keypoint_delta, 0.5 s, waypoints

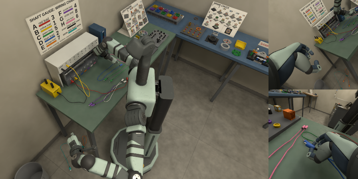R -74 1199 1269, 29 84 46, 80 5 -59, 2, tips 14 28 90, 15 48 91, 5 38 53, -8 35 47. L -243 1006 398, -3 91 41, 64 33 -70, 14, tips 14 -21 90, 14 -58 92, 5 -37 62, -8 -34 56. Base. Camera 2106, 7 79 62, 100 -8 0

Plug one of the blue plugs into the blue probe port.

R497484473445497514444499532t503514493i503486491m500500500r500500500 L500500500498498503504501497t500500500i500500500m500500500r500500500 B500500500
